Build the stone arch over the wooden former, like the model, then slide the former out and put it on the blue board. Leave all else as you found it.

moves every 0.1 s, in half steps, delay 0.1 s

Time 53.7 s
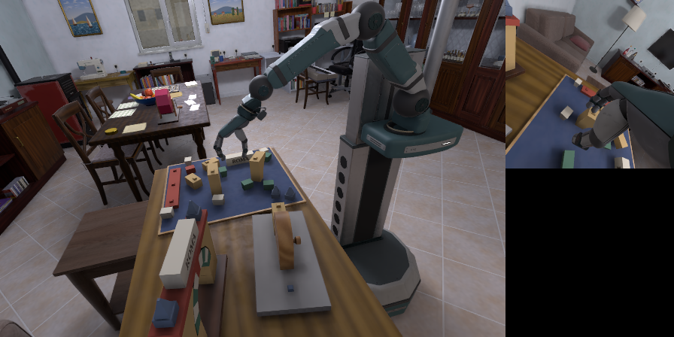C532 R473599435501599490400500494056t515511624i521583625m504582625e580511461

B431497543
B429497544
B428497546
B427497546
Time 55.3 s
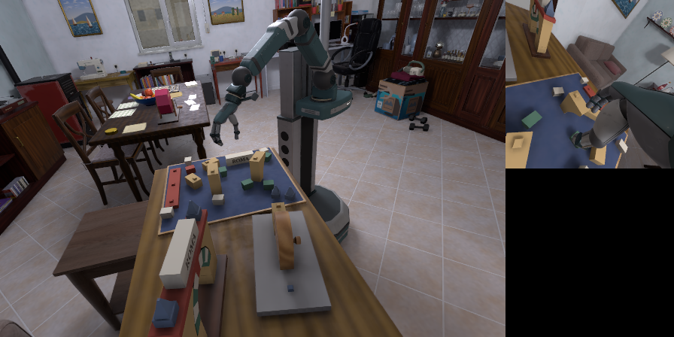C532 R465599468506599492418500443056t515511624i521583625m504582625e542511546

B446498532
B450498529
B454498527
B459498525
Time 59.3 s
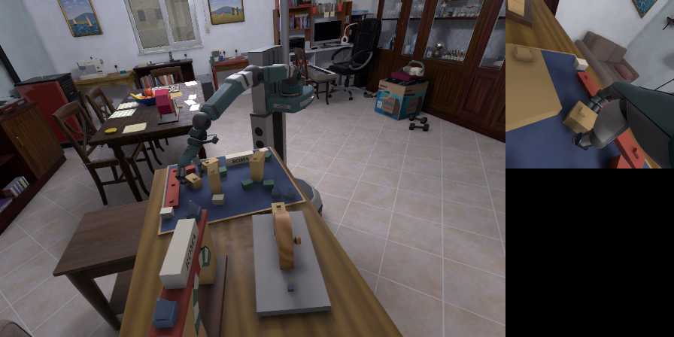C532 R424638460507599492427500432056t515511624i521583625m504582625e493561552

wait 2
Rt500505500i500495500m500495500
hold
Rt500505500i500495500m500495500
Rt500504500i500495500m500495500
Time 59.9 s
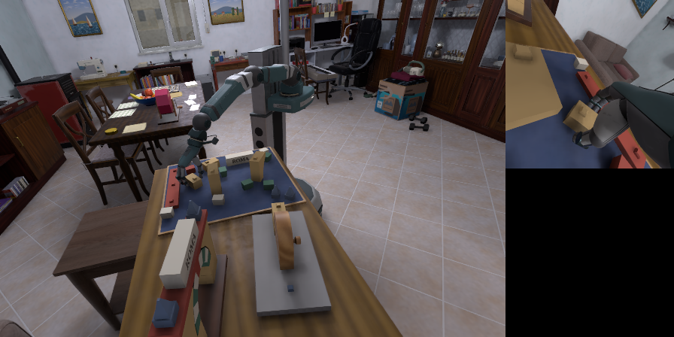C532 R424638460507599492426500432050t515514624i521579625m504579626e493561552

Rt500504500i500495500m500495500
Rt500504500i500495500m500495500
Rt500504500i500495500m500495500
Rt500504500i500495500m500494500
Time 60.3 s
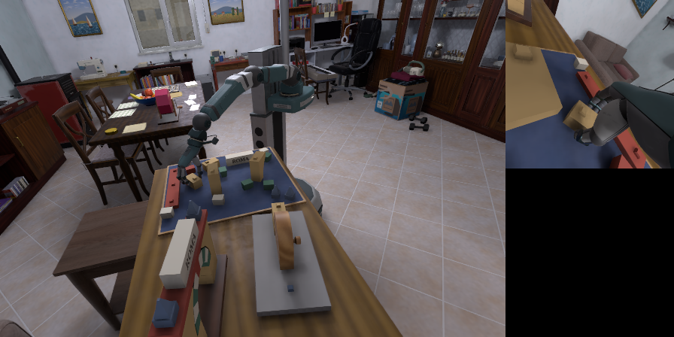C532 R424638460507599492427500432040t515519625i521574625m504574626e493561552

Rt500501500i500499500m500499500
Rt500508499i500496499m500498499
Rt501516497i499492498m500496498
Rt501521495i499488497m500494498
R500492500m500494498
R500476500t501520495i500486497m500492498
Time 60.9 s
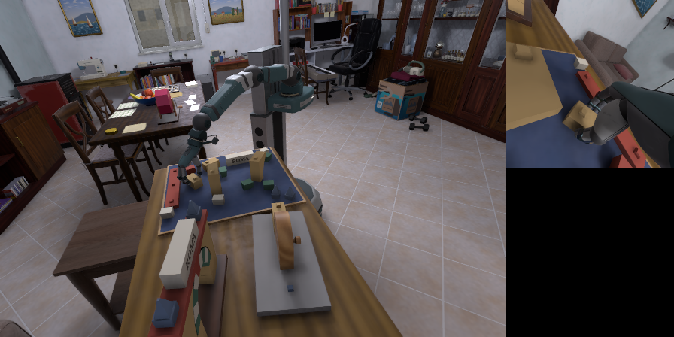C532 R424638460507599492427500432035t515521624i521571625m504571625e493561552

R500456500
R502438501
R507422504
R516408508500498500500
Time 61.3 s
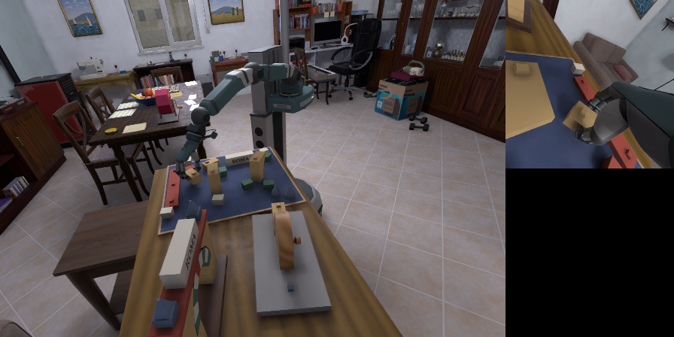C532 R424630460507599492426500432034t515521624i521571625m504571626e493557553

R533406515
R548412525500496500500
R564428535500496500500
R574446542500494500500
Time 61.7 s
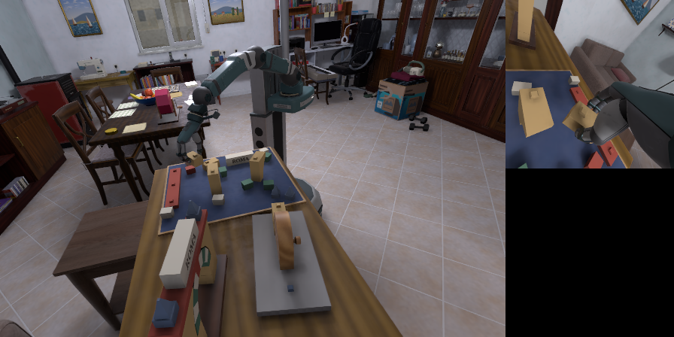C532 R432609464507599492428499431034t515521624i521571625m504571626e501532560

R579462546500494500500
R581476547503494499500
R577486546503494499500
R570490543501494498500
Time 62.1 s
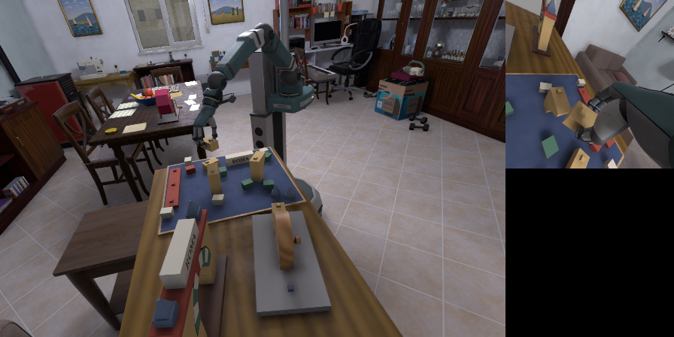C532 R449602474507599492431499428034t515521624i521571625m504571626e512515569

R561490538
R550490534501496498500
R541492529
R533494522503496499500
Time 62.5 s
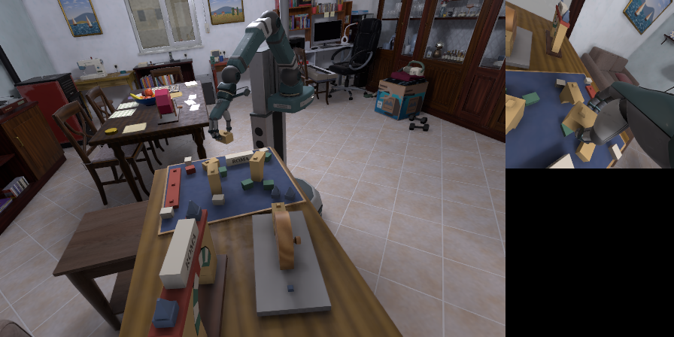C532 R462600482507599492433499426034t515521624i521570625m504571626e519507576

R523496514
R511498506
R502498501500500500500
hold
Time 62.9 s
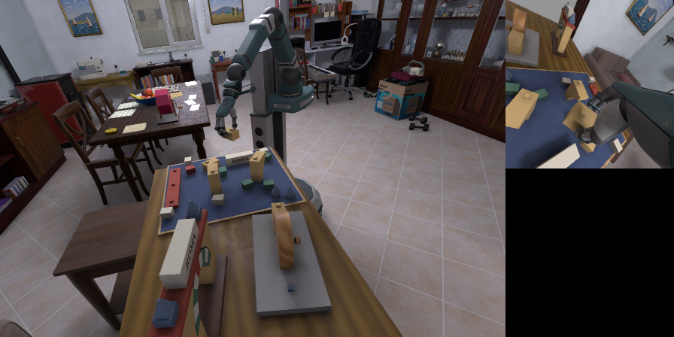C532 R466599485508599493434500425034t515521624i521570625m504571626e520506578

hold
hold
B504500498
B509500495
B514500492
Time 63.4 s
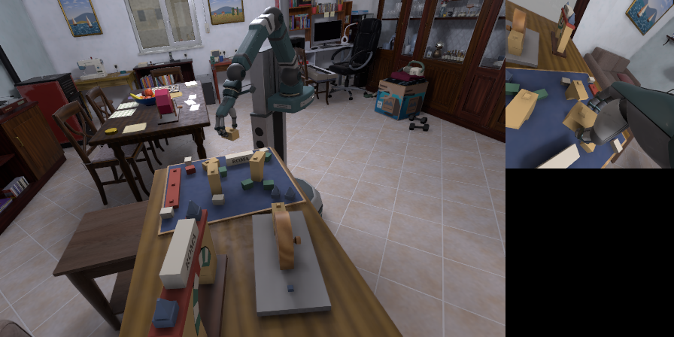C532 R465599485508599493434500425034t515521624i521570625m504571626e521506578

B518500490
B523500487
B527500485
B531500483
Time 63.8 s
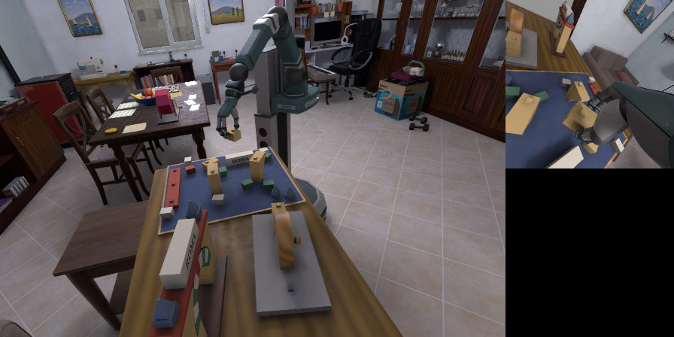C532 R468599482508599493431500427034t515521624i521570625m504571626e526506574

B535499480
B539499477
B543499476
B547499475
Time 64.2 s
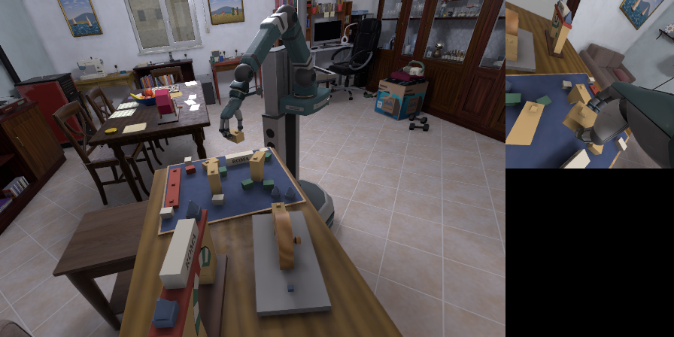C532 R473599476507599492426500433034t515521624i521570625m504571626e538506563

B551499472
R500498502 B554499470
B556498467
B560498465
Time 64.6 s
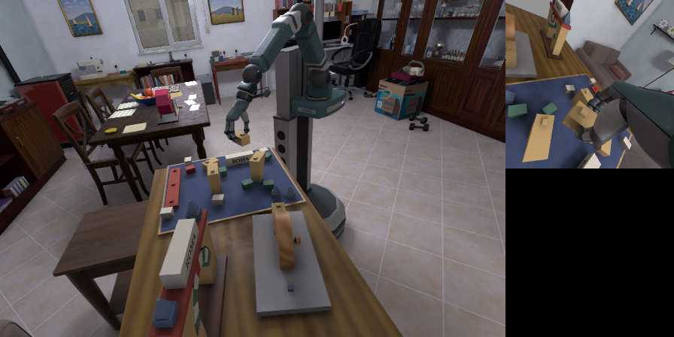C532 R478599470506599492421500438034t515521624i521570625m504571626e547506553

B563498465
B565498464
B567497461
B569497461
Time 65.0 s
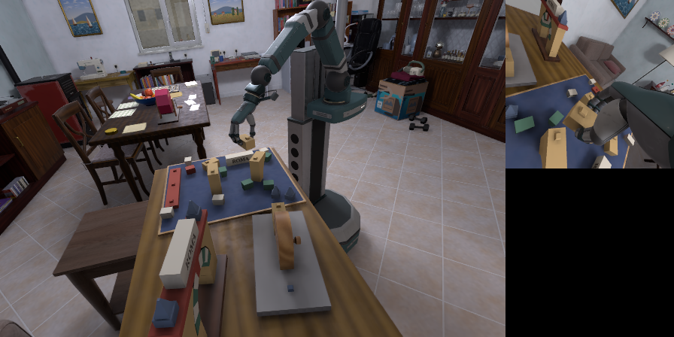C532 R483599461505599491415500448034t515521624i521570625m504571626e561506536

B571497461
B572497461
B573497459
B574497459
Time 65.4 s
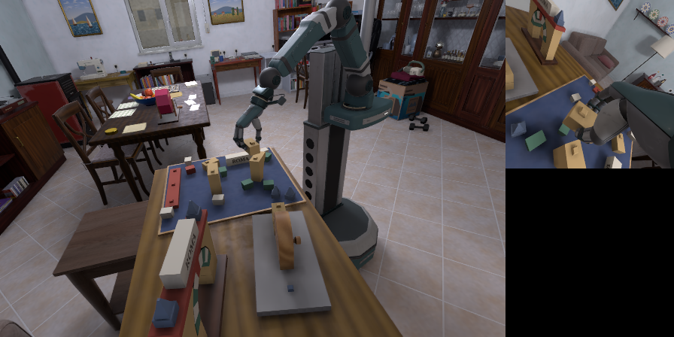C532 R488599448504599490408500460034t515521624i521570625m504571626e578506509

B575497459
B576497458
B575497458
B575497458
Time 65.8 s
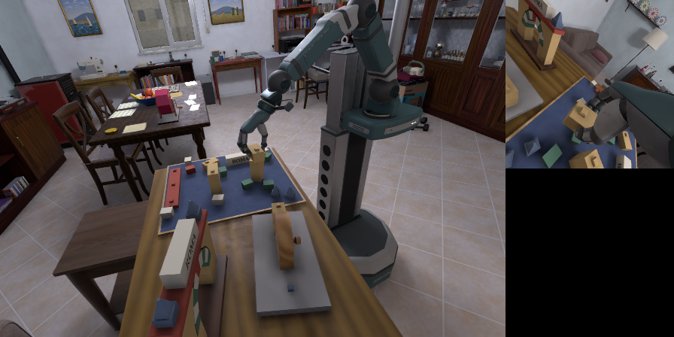C532 R492599437503599490404500471034t515521624i521570625m504571626e586506490

B574497458
B574497458
B572497459
B571497461
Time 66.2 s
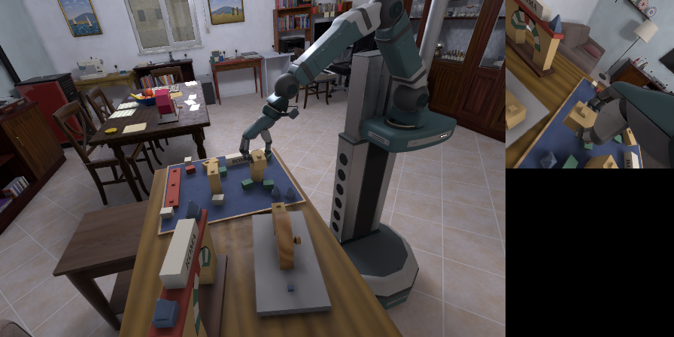C532 R494599424502599490401500483034t515521624i521570625m504571626e594506465

B570497461
B568497463
B565497464
Rt503520495 B563497466
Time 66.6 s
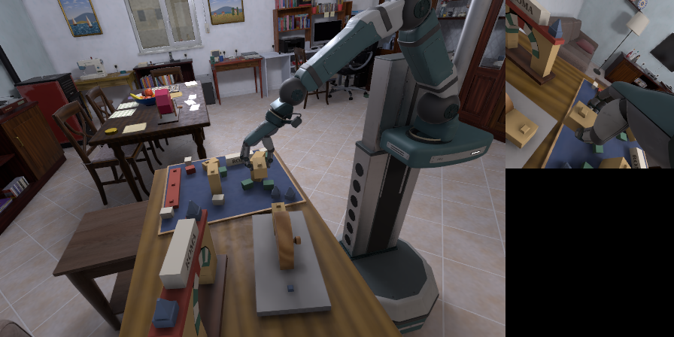C532 R494599413500599490400500495034t515521624i521570625m504571626e599506440

B560498468
B557498470
B554498470
B551498472
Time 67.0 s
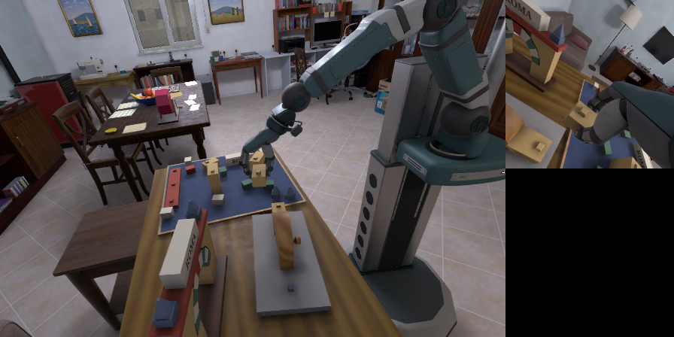C532 R493599402499599490400500506034t516521624i521571625m504571626e601506419

B547498476
B544499478
B540499481
B536499482
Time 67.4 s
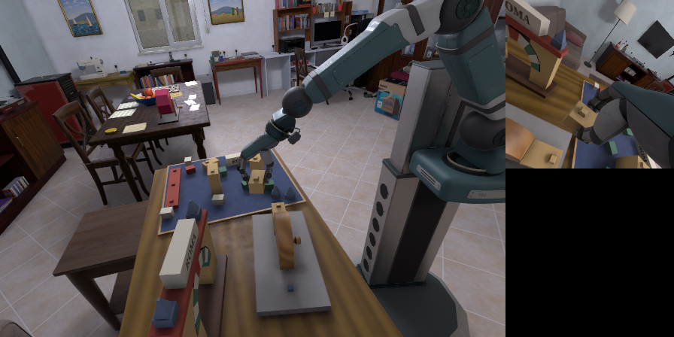C532 R492599394498599490401500514034t516521624i521571625m504571626e600506402

R500500500t500520495 B531499484
B527499487
R500498500 B523499490
B519500493
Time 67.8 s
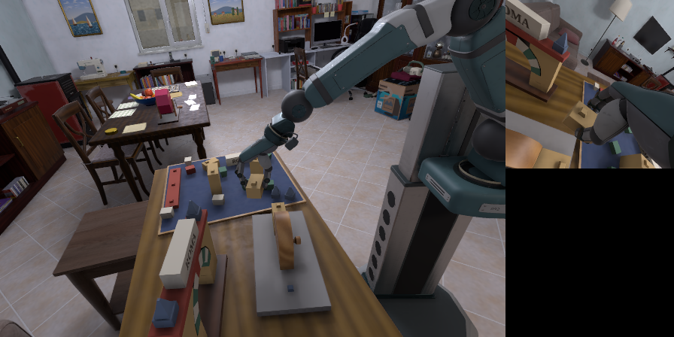C532 R491599390498599490402500519034t515521624i521571625m504571626e599506390

B514500495
B510500495
hold
hold
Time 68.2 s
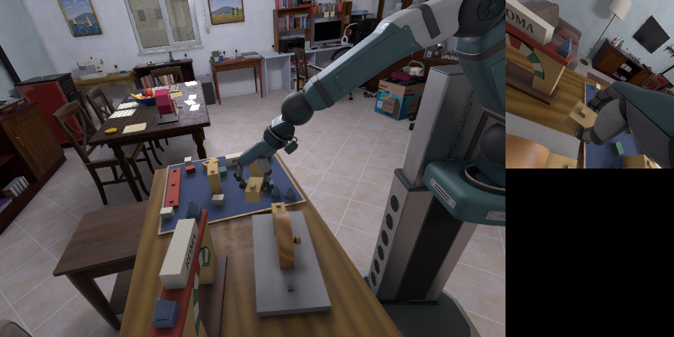C532 R490599386498599490402500520034t515521624i521570625m504571626e598506384

hold
hold
hold
hold
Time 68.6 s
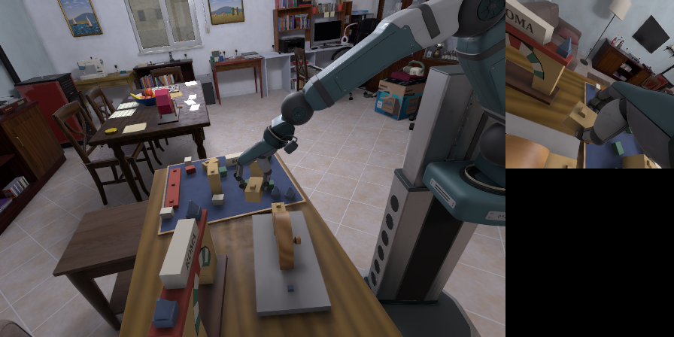C532 R490599386498599490402500521034t515521624i521570625m504571626e598506384

hold
hold
hold
B501500499
B507500489
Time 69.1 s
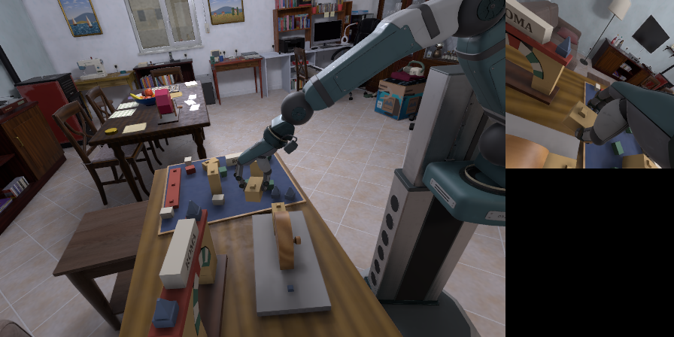C532 R490599387498599490402500521034t515521624i521570625m504571626e598506384

B519500472
B530499458
R500500497 B533499454
B529499460
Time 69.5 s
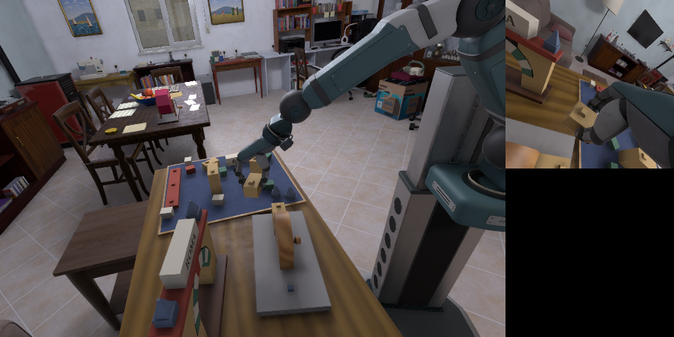C532 R489599393497599490405500530034t515521624i521570625m504571626e596506379

R500498506 B519500474
hold
R501498498
hold
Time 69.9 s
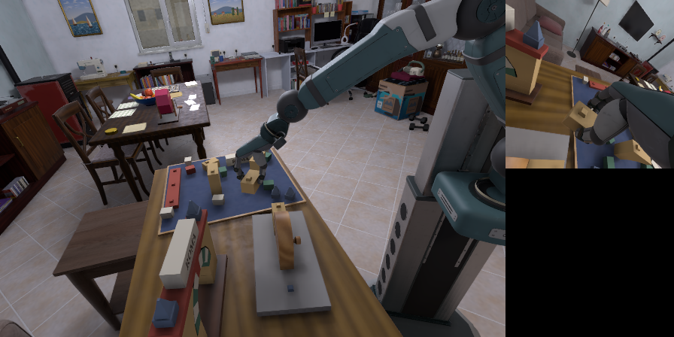C532 R488599396496599491407500536034t515521624i521570625m504571626e594506376

hold
hold
hold
R504494480500496500500 B500500500
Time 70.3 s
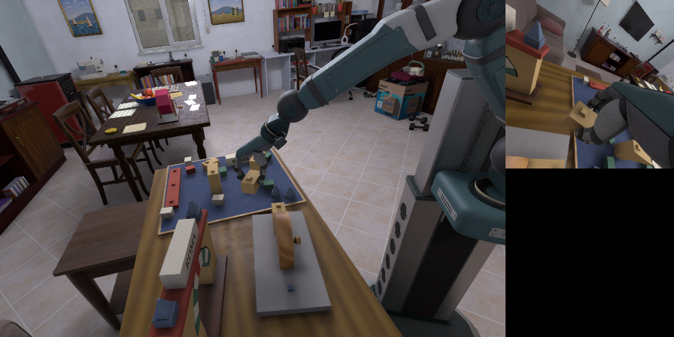C532 R488599396496599490407500536034t515521624i521570625m504571626e595506376

R506492454500492500500
R511488432500488500500
R515484417500486500500
R523482405500482500500
